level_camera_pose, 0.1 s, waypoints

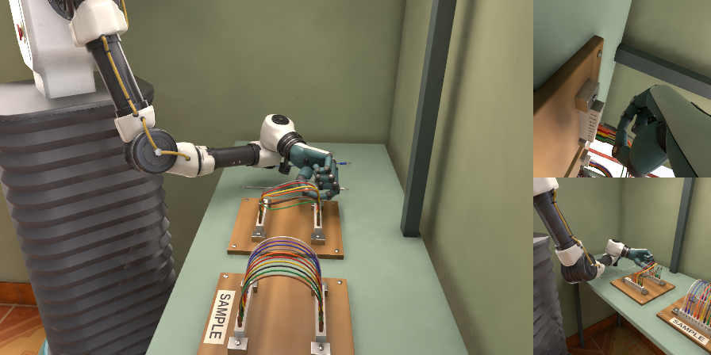R 108 454 830, -9 36 -93, 99 0 -10, 0, tips 18 39 107, 20 51 109, 7 44 74, -10 40 66, -21 39 59. Base. Camera 513, 0 44 90, 100 1 0
R527613458491536407599500490000t500500500i500500500m500500500r500500500l500500500 B500500500

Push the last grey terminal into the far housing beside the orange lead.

Rt500501499i500499499l500501499
